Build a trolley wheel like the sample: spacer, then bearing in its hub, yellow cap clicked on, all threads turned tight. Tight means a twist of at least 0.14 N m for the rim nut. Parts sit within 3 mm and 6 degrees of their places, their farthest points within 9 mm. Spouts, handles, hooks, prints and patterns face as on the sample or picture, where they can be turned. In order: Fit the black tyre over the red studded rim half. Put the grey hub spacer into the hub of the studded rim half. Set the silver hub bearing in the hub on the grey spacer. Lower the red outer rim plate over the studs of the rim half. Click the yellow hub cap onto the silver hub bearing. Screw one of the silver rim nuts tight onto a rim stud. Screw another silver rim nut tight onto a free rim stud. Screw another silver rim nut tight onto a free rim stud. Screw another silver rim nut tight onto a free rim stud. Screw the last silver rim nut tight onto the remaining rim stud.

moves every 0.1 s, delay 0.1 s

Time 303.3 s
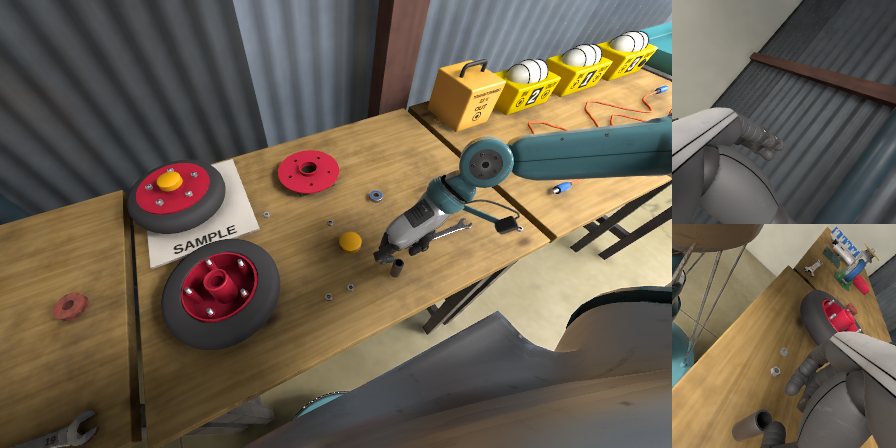C554 R531620319500600500406500466018t517524606i517570607m506544575e614546306 L362479272466497594591526533096t515512623i521394624m504394625e378525178 E475554

hold
hold
R500508500
R500516500t500503500i500498500
R500517500t500505500i500495500
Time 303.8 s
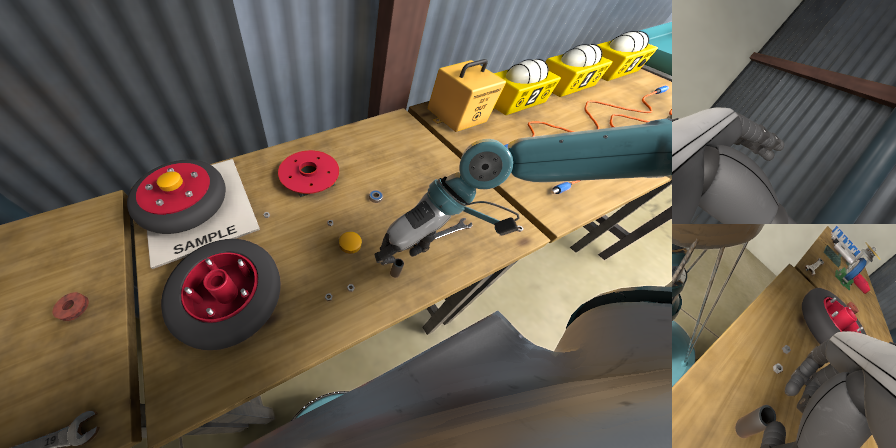C554 R531623319500600500406500466018t517524606i517570607m506544575e614546306 L362479272466497594591526533096t515512623i521394624m504394625e378525178 E475554

R500512500
Ri500495500
R500502500i501495500
Rt501501500i501495500
Rt501502500i501495500
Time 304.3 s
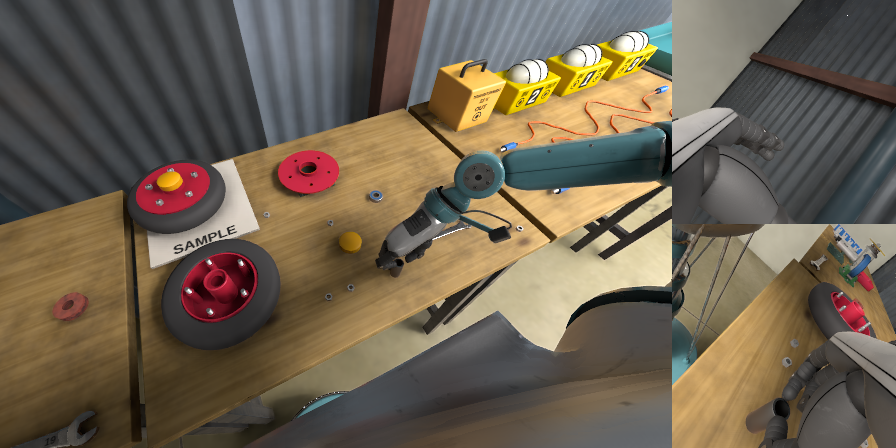C554 R531627319500600500406500466009t517529606i518563608m506544575e613547308 L362479272466497594591526533096t515512623i521394624m504394625e378525178 E475554

Rt500503500i500495500
Ri500498500
Rt500502498i500497498m500500499
Rt501506497i501495497m500500497
Rt501508496i502492496
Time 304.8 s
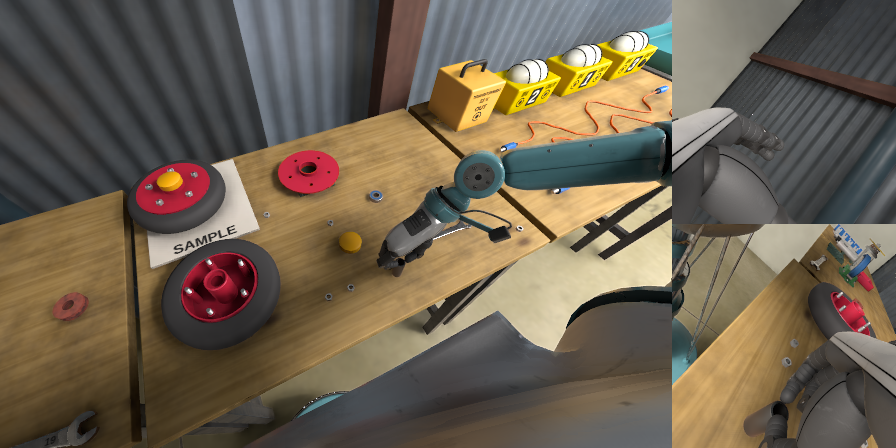C554 R531627319500600500406500466007t517530607i518560608m506544574e613547308 L362479272466497594591526533096t515512623i521394624m504394625e378525178 E475554

Rm500500497
Rt500506498i501494498m500500497
Rt500504499i500496499m500500497
Rt499499503i499500504m500500504
Rt499500503i499499503
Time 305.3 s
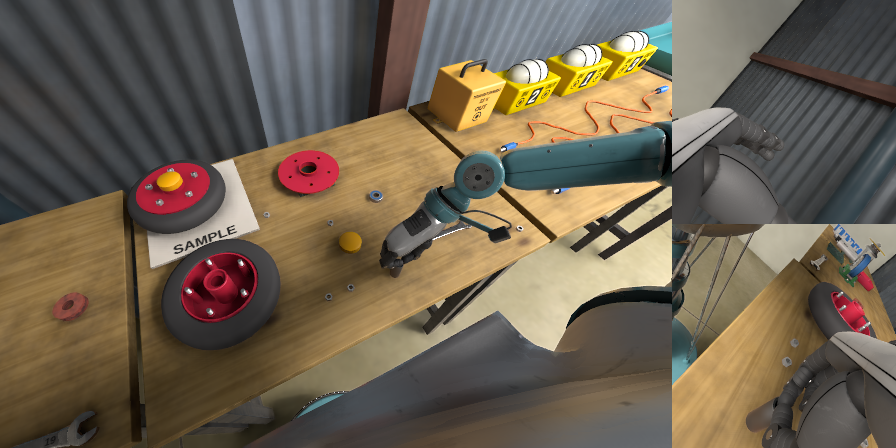C554 R531627319500600500406500466000t518539603i520551604m506544569e613547308 L362479272466497594591526533096t515512623i521394624m504394625e378525178 E475554

Rt500501503
Rt500504501
R500498500t500504500i500499500
R500495500t500500499
R499492500t500497500i500502500
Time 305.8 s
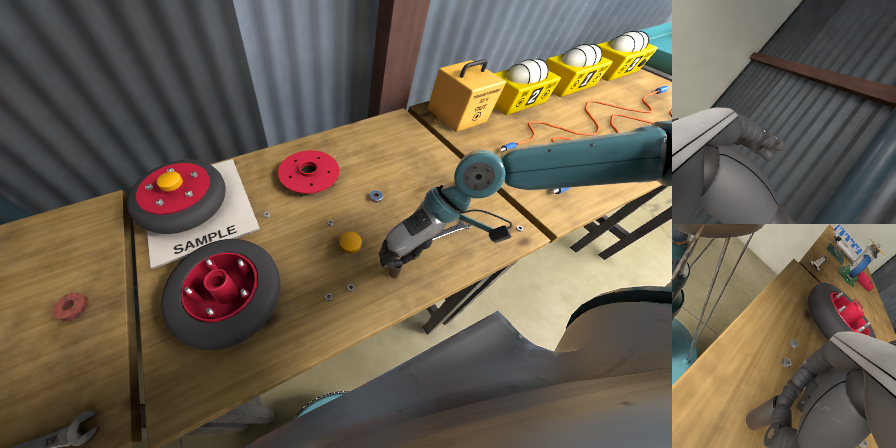C554 R531626319500600500406500466000t517540607i519552608m506543574e613547308 L362479272466497594591526533096t515512623i521394624m504394625e378525178 E475554

R498491500t500491502i499509500
R498491500t499486502i498516500
R499491500t499486500i498516500
R499493500
hold
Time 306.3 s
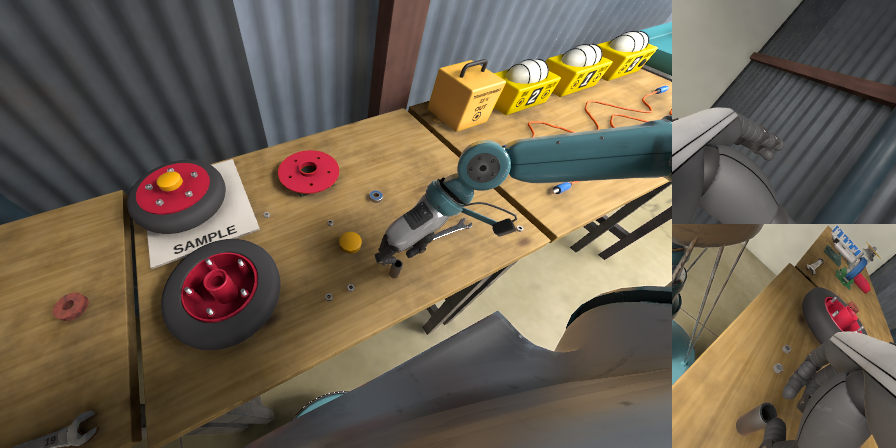C554 R531622319500600500406500466015t517526607i517568608m506544575e614546307 L362479272466497594591526533096t515512623i521394624m504394625e378525178 E475554

hold
hold
R499509499
R498517499t500503500i500497500
R498517499t501505500i501495500
R500512500i501495500
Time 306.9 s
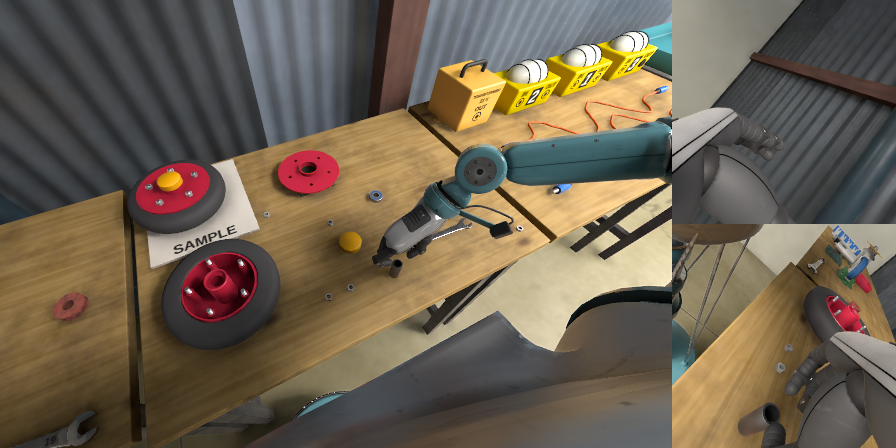C554 R530625319500600500406500466018t517524607i517570608m506544575e613547308 L362479272466497594591526533096t515512623i521394624m504394625e378525178 E475554

R500506500i501495500
Rt500502500i500495500
Ri500495500
Rt500502500i500495500
Rt500501500i500499500
